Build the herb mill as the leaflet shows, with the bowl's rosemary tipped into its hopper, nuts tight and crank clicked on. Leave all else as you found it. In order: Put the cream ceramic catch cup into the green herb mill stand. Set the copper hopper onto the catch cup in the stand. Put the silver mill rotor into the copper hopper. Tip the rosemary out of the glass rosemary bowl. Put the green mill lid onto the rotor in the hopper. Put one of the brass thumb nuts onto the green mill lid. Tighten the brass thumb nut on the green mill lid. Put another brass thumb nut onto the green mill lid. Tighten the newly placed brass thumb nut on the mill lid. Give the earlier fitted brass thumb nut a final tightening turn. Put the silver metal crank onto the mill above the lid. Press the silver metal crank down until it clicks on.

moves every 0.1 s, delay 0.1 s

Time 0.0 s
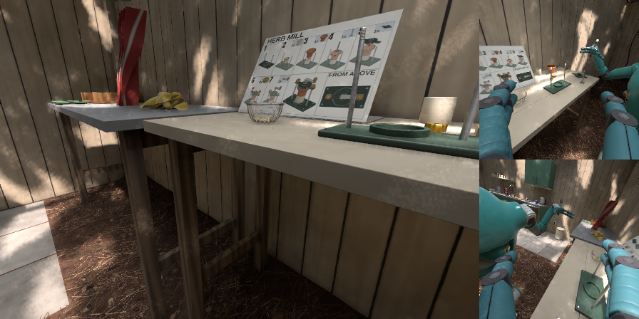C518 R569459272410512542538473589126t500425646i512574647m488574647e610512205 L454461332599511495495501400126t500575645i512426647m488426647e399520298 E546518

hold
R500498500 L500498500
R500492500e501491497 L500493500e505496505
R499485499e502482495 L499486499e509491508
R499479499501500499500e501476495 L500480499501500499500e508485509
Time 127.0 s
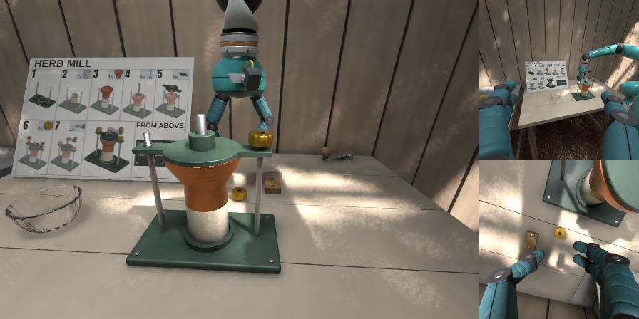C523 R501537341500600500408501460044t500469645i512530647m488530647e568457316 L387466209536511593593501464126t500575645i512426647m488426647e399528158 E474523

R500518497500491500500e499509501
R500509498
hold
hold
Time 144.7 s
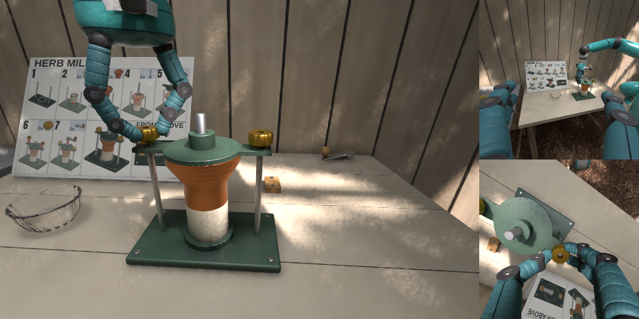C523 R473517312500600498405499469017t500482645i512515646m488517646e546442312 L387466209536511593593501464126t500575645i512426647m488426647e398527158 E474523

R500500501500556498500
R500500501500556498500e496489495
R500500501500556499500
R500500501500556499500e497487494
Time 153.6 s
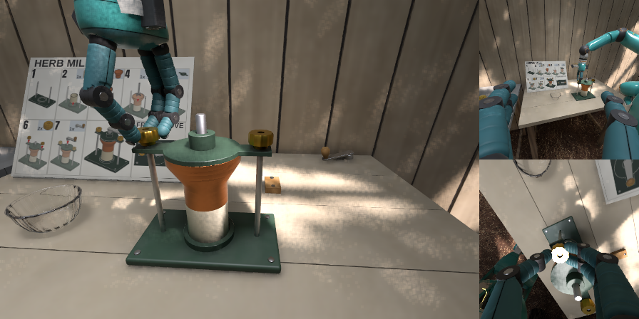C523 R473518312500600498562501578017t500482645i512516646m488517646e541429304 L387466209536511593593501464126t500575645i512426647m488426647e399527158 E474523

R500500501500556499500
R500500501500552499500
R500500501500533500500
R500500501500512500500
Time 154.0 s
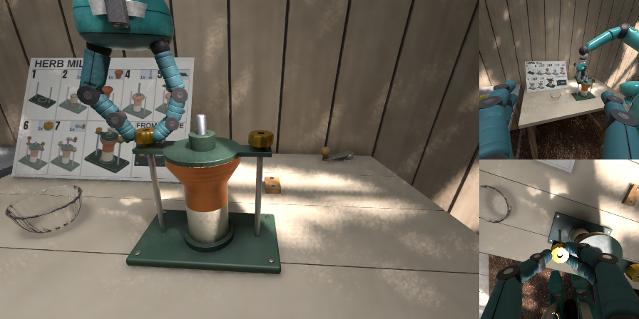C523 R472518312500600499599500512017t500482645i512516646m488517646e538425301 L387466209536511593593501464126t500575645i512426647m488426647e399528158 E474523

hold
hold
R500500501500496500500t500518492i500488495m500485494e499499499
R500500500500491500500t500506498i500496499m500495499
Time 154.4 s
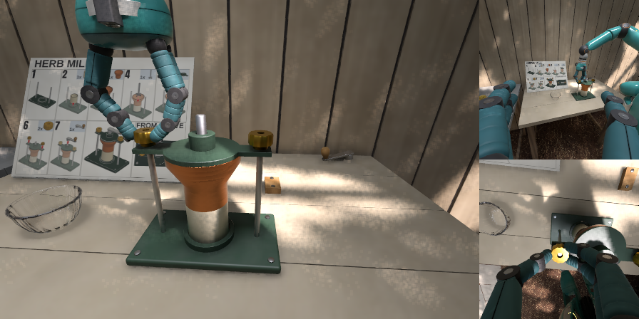C523 R472518312500600498600500508017t500482645i512516646m488517646e537425300 L387466209536511593593501464126t500575645i512426647m488426647e399528158 E474523

R500500500500483500500t500499500i500501500m500501500
R500500500500474501500t500498500i500502500m500502500
R500500500500461501500t500497500i500503500m500503500
R501500499500451501500t500497500i500503500m500503500e506510508
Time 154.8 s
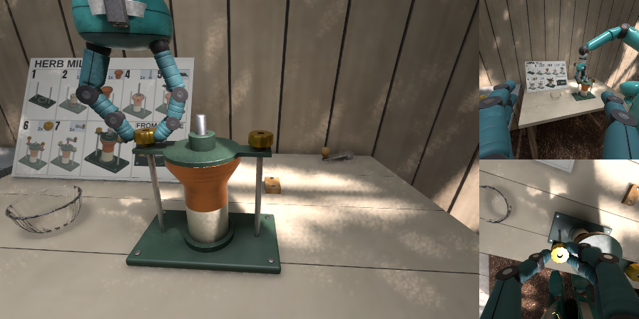C523 R472518312500600499592501539022t500479645i512518646m488519647e539427303 L387466209536511593593501464126t500575645i512426647m488426647e399528158 E474523

R501500499500446501500
R501500499500444501500
R500501499500445501500i500502500m500502500e505512508
R500500500500445501500t500499500i500503500
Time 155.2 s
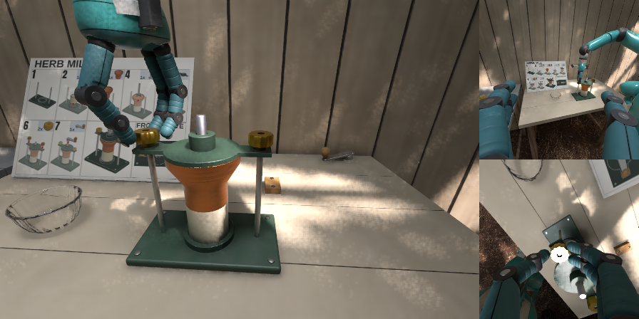C523 R473518312500600499535501594027t500477645i512520646m488522647e542433306 L387466209536511593593501464126t500575645i512426647m488426647e399528158 E474523

R501500500500444501500e505510506
R501500500500445501500
R500500500500445501500
R500501500500446501500e503510505
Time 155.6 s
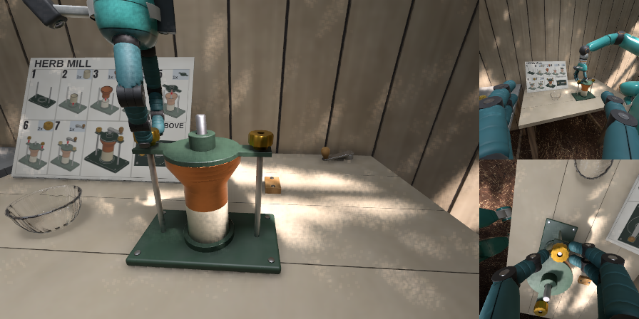C523 R473518312500600499454501589030t500476645i512523646m488523647e544438309 L387466209536511593593501464126t500575645i512426647m488426647e399528158 E474523

R500500500500445501500
R501499500500444501500
R500500501500445501500e502509504
R500500501500445501500
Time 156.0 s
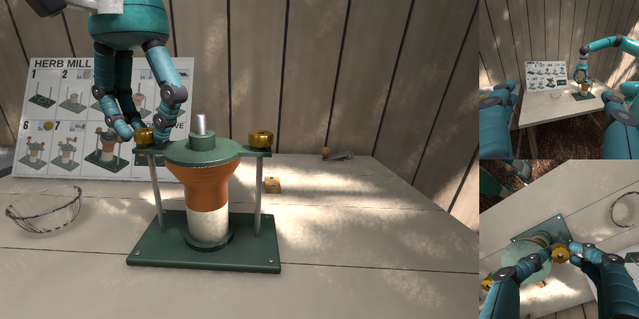C523 R473518312500600498403500526030t500476645i512523646m488523647e546442311 L387466209536511593593501464126t500575645i512426647m488426647e399528158 E474523

R500500500500445501500
R500500501500445501500e501508503
R500501501500445501500
R499500500501444501500e500507502
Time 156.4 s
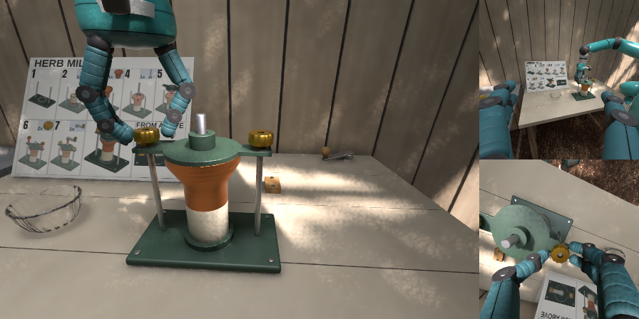C523 R473518312500600498415499447030t500476645i512523646m488523647e547446313 L387466209536511593593501464126t500575645i512426647m488426647e398527158 E474523

R499500500501444501500
R499500500500444501500e500507502
R499501500500445501500
R499500500500445501500
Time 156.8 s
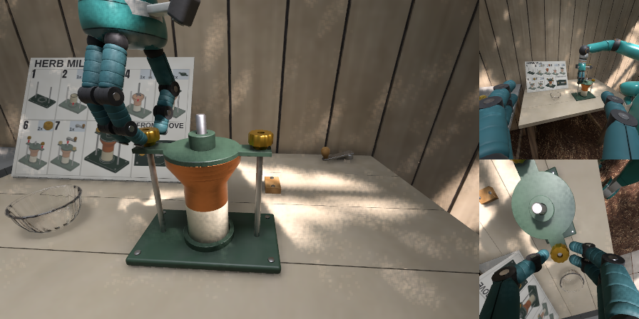C523 R473518313500600498483498401030t500476645i512523646m488523647e547449314 L387466209536511593593501464126t500575645i512426647m488426647e398527158 E474523

R499499500500445501500e499505501
R499500500500445501500
R500500499501445501500
R500501499500445501500e500506501
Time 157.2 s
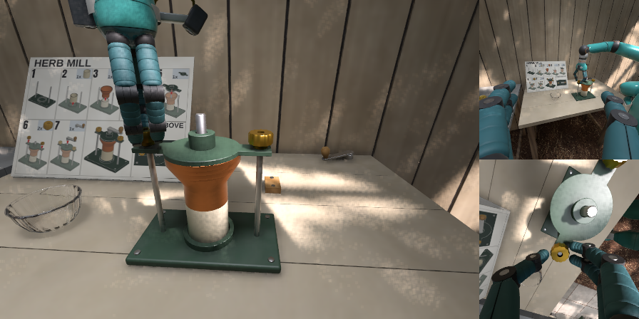C523 R473518312500600498561498421030t500476645i512523646m488523647e547452314 L387466209536511593593501464126t500575645i512426647m488426647e398527158 E474523

R500500500500445501500
R500500500500448501500
R500500500500468501500
R500500500500488500500
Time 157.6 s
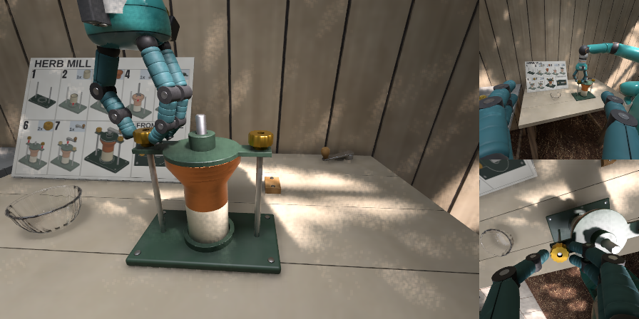C523 R473518312500600498599500486030t500476645i512523646m488523647e547455315 L387466209536511593593501464126t500575645i512426647m488426647e399528158 E474523

Re500496499
hold
hold
R500501500500502500500t500503500i500496500m500495500
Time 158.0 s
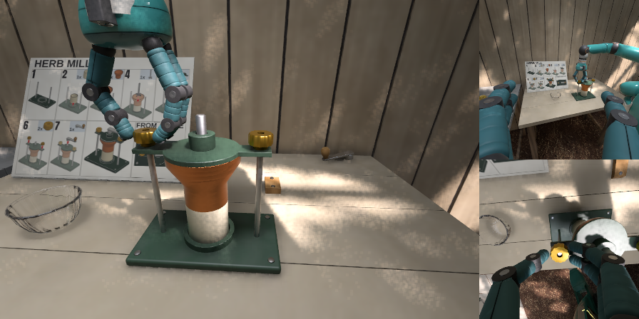C523 R473518312500600498600499490030t500476645i512523646m488523647e547454315 L387466209536511593593501464126t500575645i512426647m488426647e399528158 E474523

Rt500504500
R500500500500503500500t500504500i500496500m500495500
R500500500500505500500t500504500i500496500m500495500
R500500500500509500500t500499500i500496500m500495500
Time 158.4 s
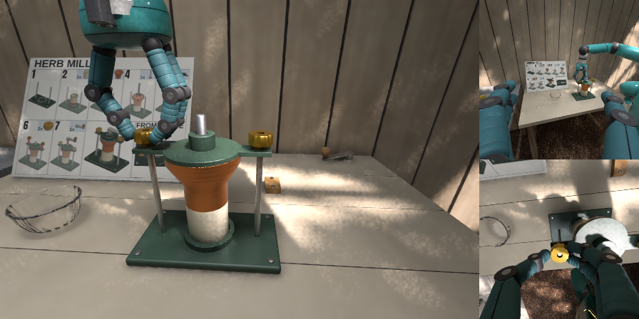C523 R473518312500600498599499486023t500479645i512520646m488519647e547454315 L387466209536511593593501464126t500575645i512426647m488426647e399528158 E474523

R500500500500515500500t500499500i500501500m500494500
R500500501500531500500t500509497i500494498m500493497
R500500501500547499500t500520492i500488495m500487494e500493499
R500500501500555499500t500527488i500481493m500481491
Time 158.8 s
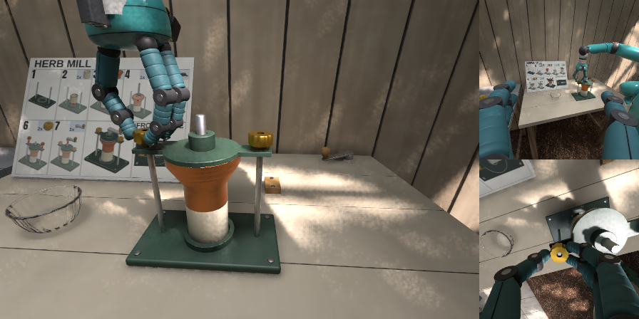C523 R473518312500600498588499452021t500479645i512518646m488517647e547453314 L387466209536511593593501464126t500575645i512426647m488426647e399528158 E474523

R500499501500556499500i500483493
R501499500500556499500i500482493m500480491e500492498
R501499500500557499500
R501499500500556499500
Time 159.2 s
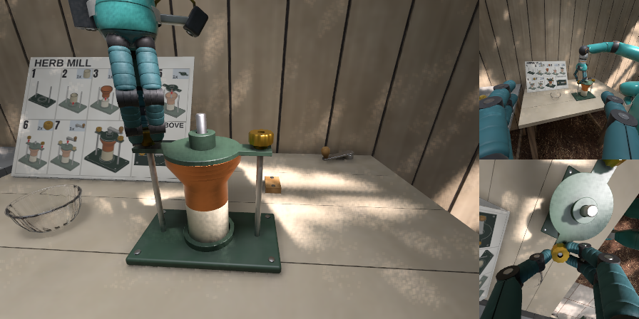C523 R473518312500600499523499403019t500481645i512517646m488517647e547450314 L387466209536511593593501464126t500575645i512426647m488426647e398527158 E474523

R501499500499556499500e500491498
R502499499499556499500
R501499499500556499500
R501499499500557498500e498490496
